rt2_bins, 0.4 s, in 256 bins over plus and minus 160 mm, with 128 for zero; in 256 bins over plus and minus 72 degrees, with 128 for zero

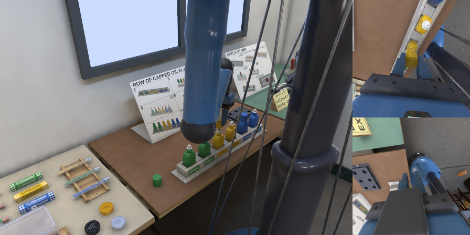R 300 -370 147, 0 0 -100, -92 -40 0, 19. L 253 64 169, 0 0 -100, -82 -58 0, 32. Base. Camera -557 542 710, 82 -30 -49, -35 -94 -2

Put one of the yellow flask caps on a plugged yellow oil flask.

0 128 128 128 128 128 128 204 126 128 109 128 128 128 195 128 128 128
